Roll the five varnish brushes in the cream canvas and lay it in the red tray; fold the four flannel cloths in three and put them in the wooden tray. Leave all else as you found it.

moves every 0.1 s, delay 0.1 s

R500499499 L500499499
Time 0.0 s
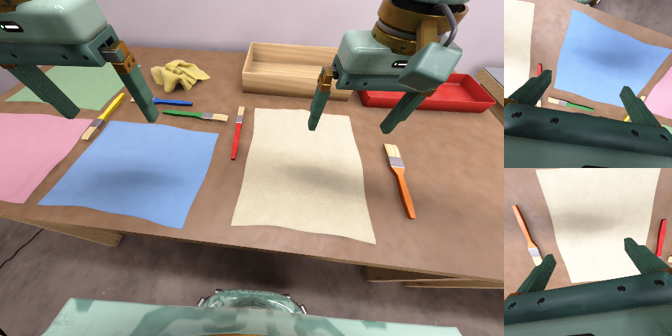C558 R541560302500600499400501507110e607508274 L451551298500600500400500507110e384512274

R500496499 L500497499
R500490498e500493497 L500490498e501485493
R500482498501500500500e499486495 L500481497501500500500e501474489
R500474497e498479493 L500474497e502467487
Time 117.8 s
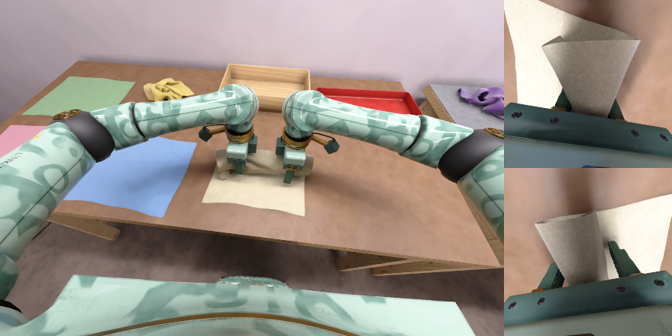C558 R526623319499600493486493401061e592565291 L494622323499600493513507599034e425567303

R500500499500500500497
hold
R500500499500500500497
R500499500
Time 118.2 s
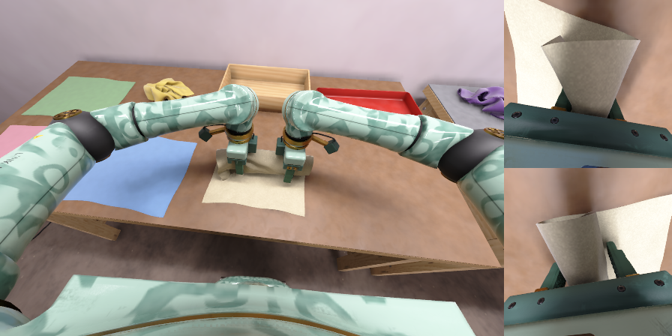C558 R526623319499600493486493401055e592566291 L494622323499600493513507599034e425567303

R500499500500500500497
hold
R500499499500500500497
hold
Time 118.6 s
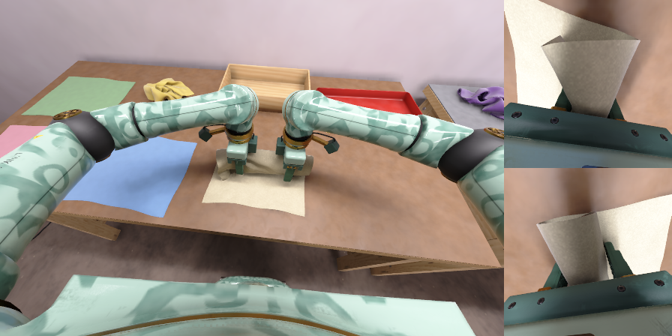C558 R527623319499600493486493401052e592565291 L494622323499600493513507599034e425567303

R500500499500500500497
hold
R500500500500500500497
R500499500
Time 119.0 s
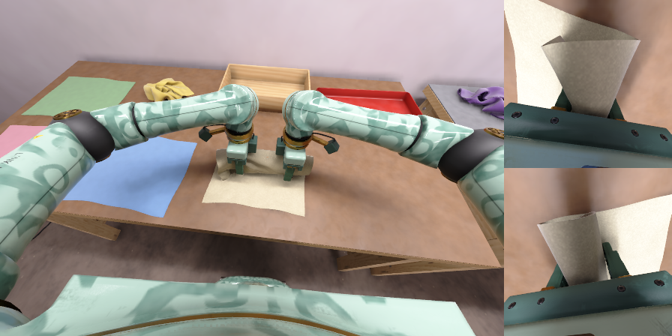C558 R527623319499600493486493401043e592566291 L494622323499600493513507599034e425567303

R500499500500500500497
hold
R500500499500500500497
hold
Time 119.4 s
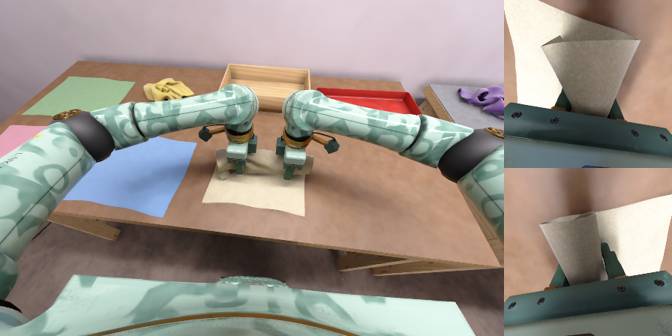C558 R527623319499600493486493401038e592565291 L494622323499600493513507599034e425567303

R500499499500500500497
hold
R500499500500500500497
hold
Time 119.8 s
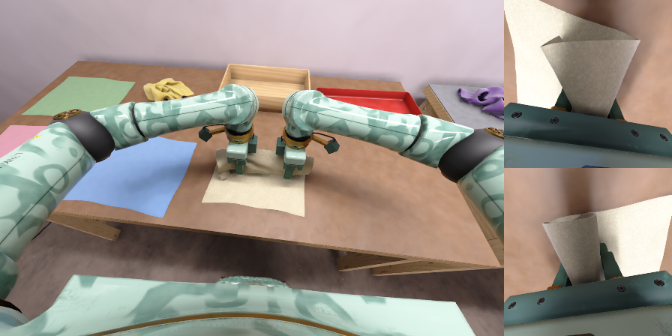C558 R527623319499600493486493401032e592565291 L494622323499600493513507599035e425567303

R500500500500500500497
hold
R500500499500500500497
hold
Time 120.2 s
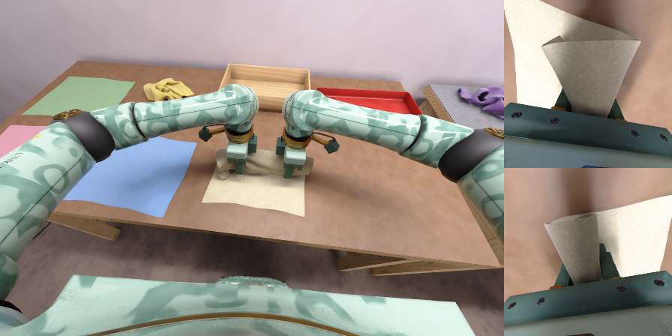C558 R527623319499600493486493401030e592565291 L493622323499600493513507599035e425567303

R500499499500500499497
hold
R500500500500500500500
R500500500
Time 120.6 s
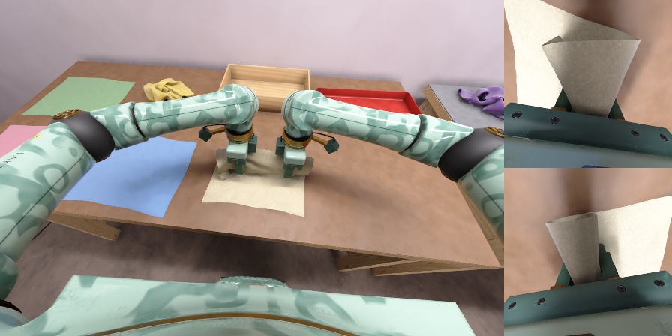C558 R527623319499600493486493401029e592565291 L493622323499600493513507599035e425567303

hold
hold
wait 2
R500499501505500499500 L500499501506501499500
R500498502510500499500 L501498502511501498500
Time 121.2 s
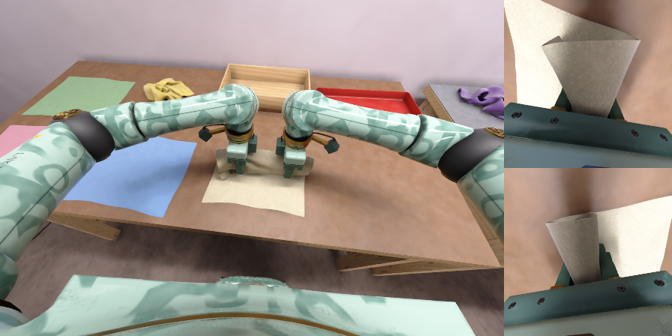C558 R527623319499600493486493401029e592565291 L493622323499600493513507599035e425567303

R500496502513500498500 L501496502513501498500e492506496
R500494502514500498500 L501495503514500498500
R499493503515500498497 L500494503515500498500
R499493503515500498500 L500493503515500498500
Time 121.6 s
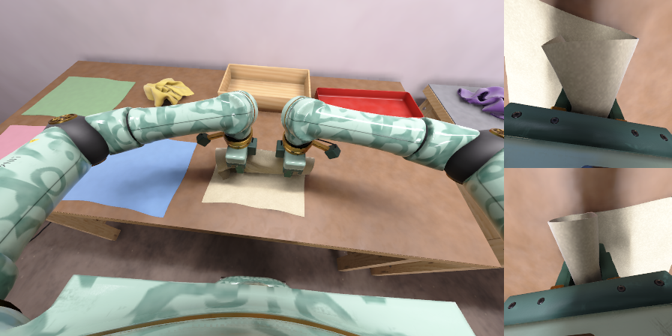C558 R527621320502599513487513402029e595565290 L494621324502599512513487598035e421569301

R500494503515500498500 L501493503516500498500
R501494503516500498500 L501493504516500498500
R500493503516500498497 L501493504516500498500
R500493503517500498500 L501493504517500498500
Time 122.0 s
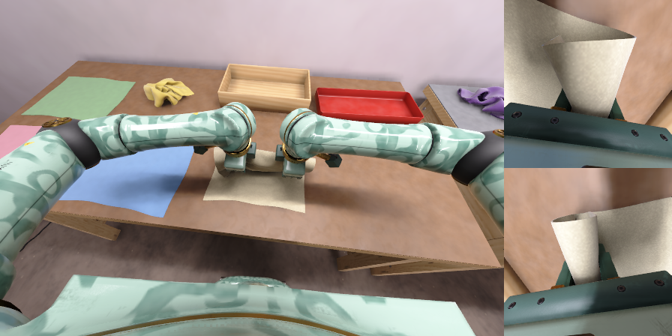C558 R527619322505594535487535407028e596565289 L494618326505594534513465593035e418570300

R500493503517500498500 L500493504517500498500
R500494503517500498500 L501493504517501498500
R500494504517500497500 L501494504518500498500
R500494503518500497500 L501494503518500497500
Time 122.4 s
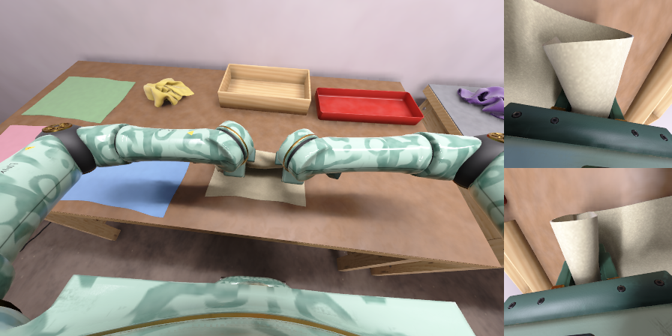C558 R527616324508583556488556418028e595567289 L494616328507583556512444582035e417573299

R500494503518500498500 L501494503517500497500
R500494503517500498500 L501494503517500498500
R500494503517499497500 L501494504518500498500
R500495503517499497500 L500494504518501498500
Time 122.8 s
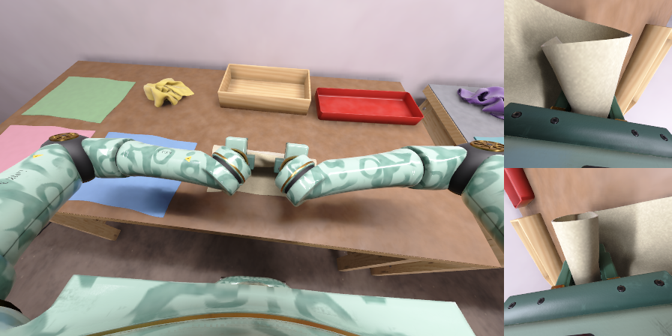C558 R528614325510568572490573433028e594571288 L494614329510568572509427568035e417576297

R499495503517500498500 L500495503517500498500
R500496503517500498500 L500496503516500498500
R500496502516500498500 L501496503516500498500
R500496502515500497500 L501496503516500498500
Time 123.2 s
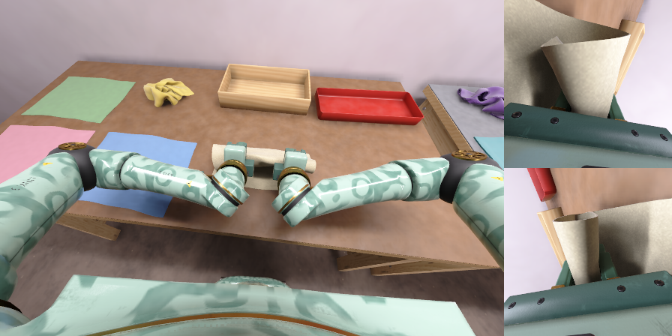C558 R528612327512546588493589455028e592577286 L495612331512546588506411546035e417580294

R500497502514500497500 L501497502515501498500
R500498502514499498500 L501497502514501498500
R500498502514499498500 L501497502513500499500
R500498502512500498500 L501498502512500499500e505503499
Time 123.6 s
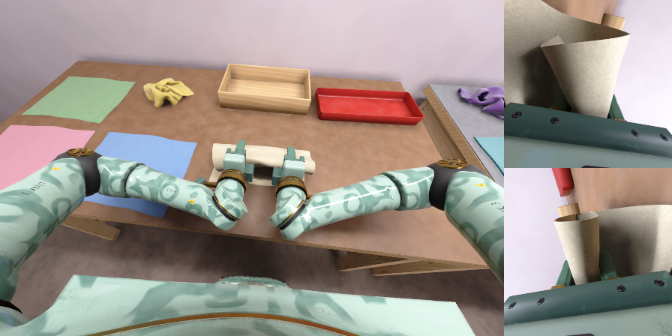C558 R528611328513526596496596474028e590580284 L495611332514526596503404526035e418583293

R500498501507500499500 L501499501508500499500
R499499500503500499500
L500499499
hold
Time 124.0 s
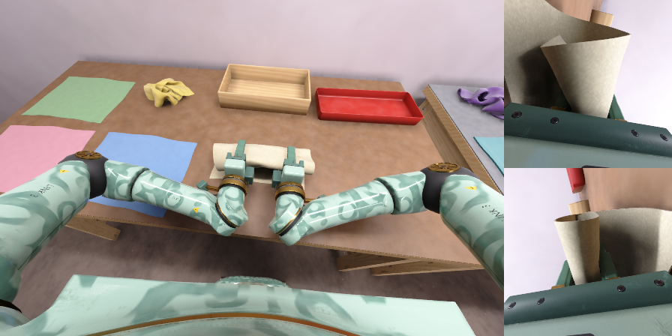C558 R528611329514517598497599483028e589581284 L495611333514517598502401517035e418583293

hold
hold
hold
hold
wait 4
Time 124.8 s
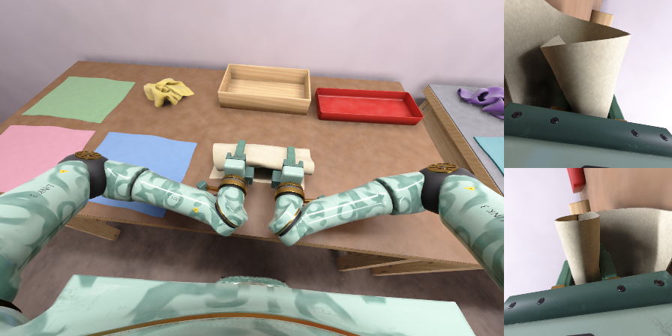C558 R528611329514517598498599483028e589581284 L495611333514517598502401517035e418583293

hold
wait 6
R500502501498500501500 L501502501498500500500
R500505502496500501500 L501505502496500501500
R500506502495500501500 L501506502495500501500
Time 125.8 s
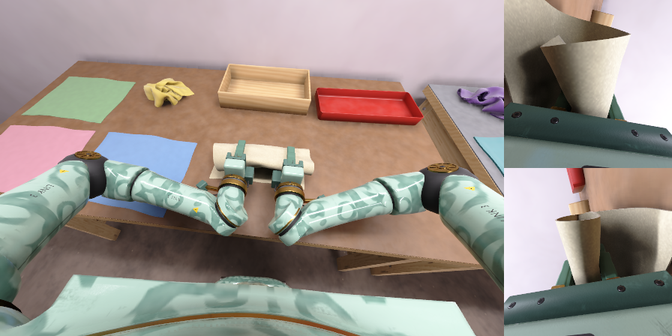C558 R528612329514518597497598482028e589581284 L495611333514518597502402518035e418583293

R500506502495500500500 L500505502495500500500
R500505502495500500500e500493505 L500505502495500500500
R500505502496500501500 L500505502496500501500
R500503501497500501500 L500504501497500501500
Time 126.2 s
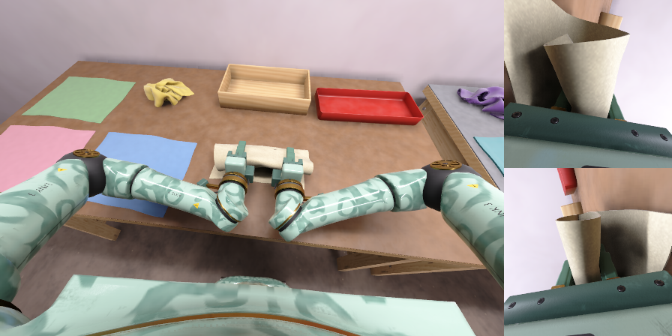C558 R528614330514526596496597475028e589579286 L495614334513526596503403526035e418582294

hold
hold
R500500499
hold
L500499499500500500516
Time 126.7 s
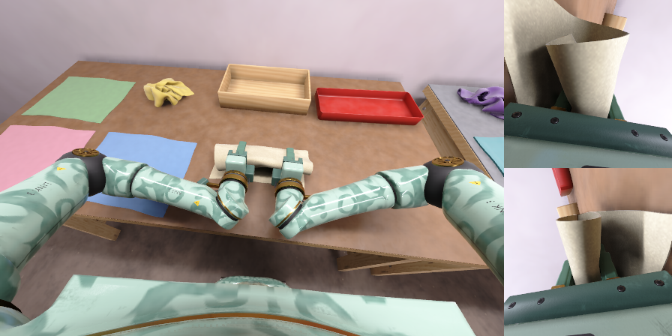C558 R528615330513527595496596473028e589579286 L495615335513528595504404527035e418582294

L500497500
R500499500500500500497 L500495501500500500514
L500494497
R500499499500500500497 L499494492499500500514
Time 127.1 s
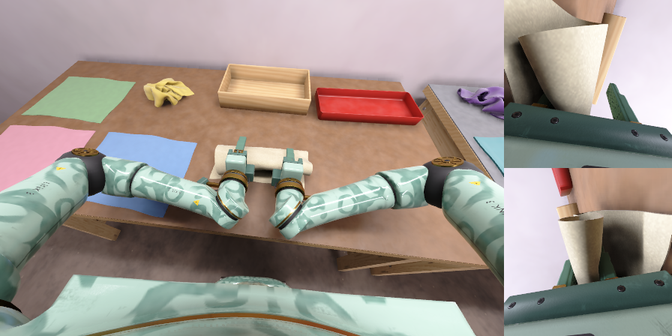C558 R528615330513528595496596473024e589579286 L495614335513528595504404527064e418582294

R500499499 L498495492494500501500e497497501
L498495494487500502514e497492504
L500495497483500502500e497490505
L500497497482500502515e498491505
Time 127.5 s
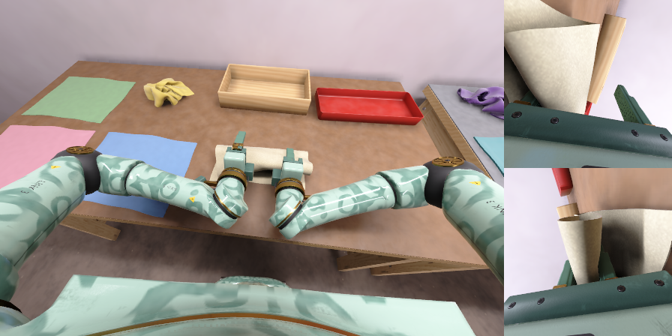C558 R528615330513528595496596473024e589579286 L495611332513539591506408539092e416580295

L500496499482500502500
L500500499482500502503
L500500500482500502500
L500503498482500502500
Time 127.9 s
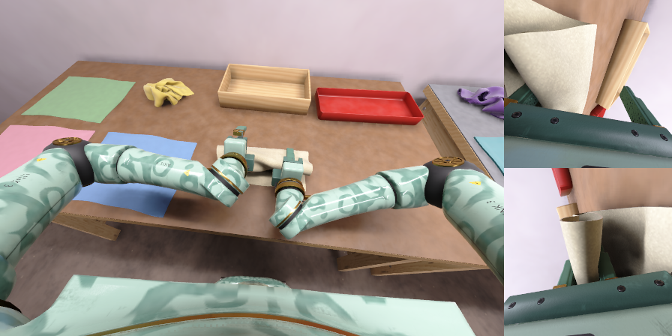C558 R528615330513528595496596473024e589579286 L495611331511561578509421561110e416576297

L500505497482500502500
L500507496483500502500
L499507496483500503500
L499507496482500503500
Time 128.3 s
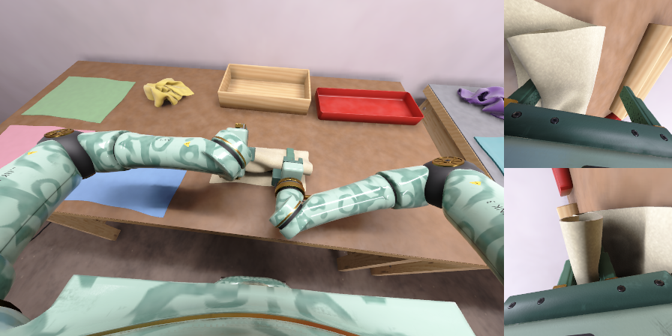C558 R528615330514528595496596473024e589579286 L495613330509579560511439579110e417572299

L500508496482500502500
L500509495482500502500
L500509495482500502500
L499509496482500502500
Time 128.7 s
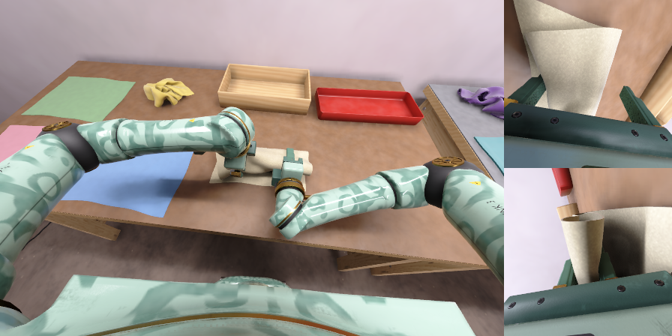C558 R528615330514528595496596473024e589579286 L494617329505592538513462592110e419570301

L499509496483500502500
L500509495483500502500
L500509496482500502500
L499509497483500502500
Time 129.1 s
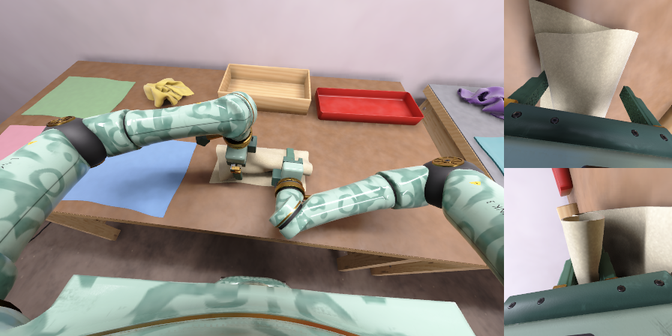C558 R528615330514528595496596473024e589579286 L494621327502599513514487598110e423569302

L499506498489500502500
hold
hold
hold
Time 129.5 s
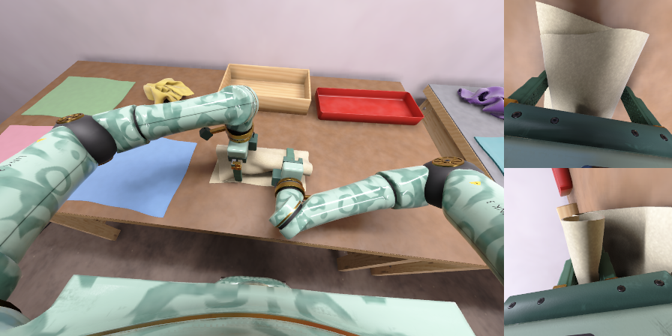C558 R528615330514528595496596473024e589579286 L494623327500600500514500599110e425568303

L500499500500500500497
L500499501
L501499502500500500497
hold
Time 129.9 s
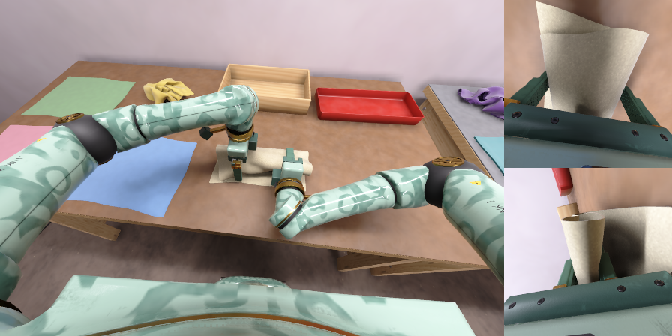C558 R528615330514528595496596473024e589579286 L494623327500600500514500599104e425568303

L500500501500500500497
L500500501
L500499502500500500497
hold
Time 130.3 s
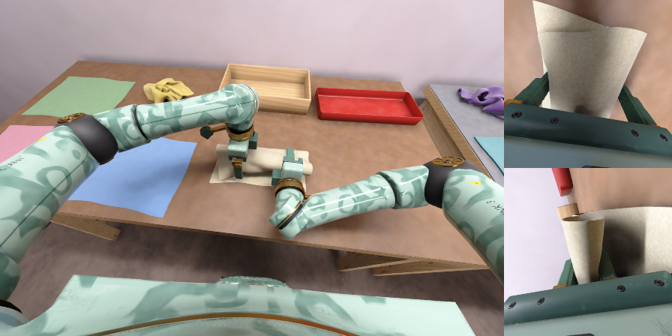C558 R528615330514528595496596473024e589579286 L494623328500600500514500599098e426568303

L500499501501500500497
L500500501
L500500501500500500497
hold
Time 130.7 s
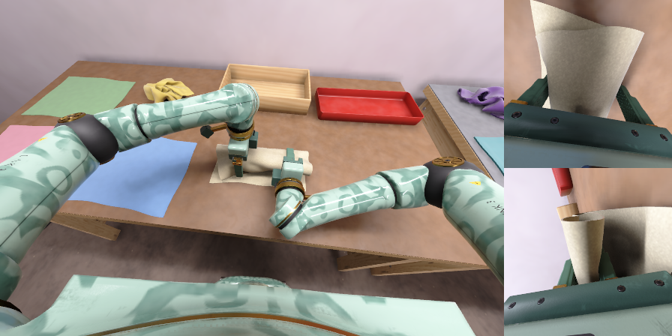C558 R528615330514528595496596473024e589579286 L494623329500600500514500599092e426568303

L500499500500499500497
hold
L500499499500500500497
L500500499
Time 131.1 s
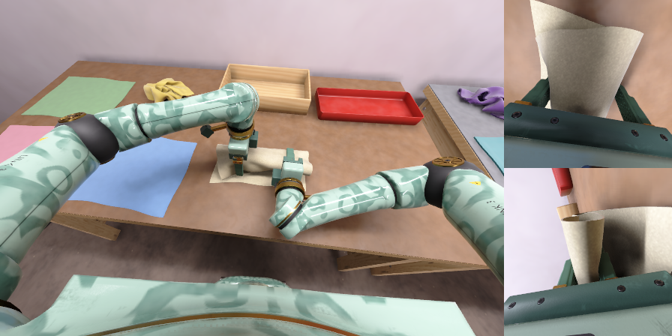C558 R528615330514528595496596473024e589579286 L494622329500600500513500599086e426568303

L500500499500500500497
hold
L500499500500500500497
hold
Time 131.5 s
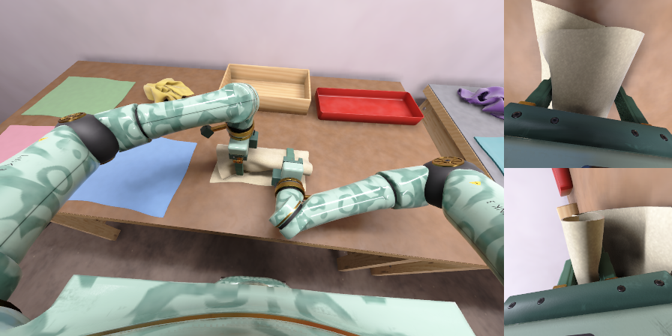C558 R528615330514528595496596473024e589579286 L494623329500600500514500599083e426568303

L500499500500500500497
hold
L500500499500500500497
hold
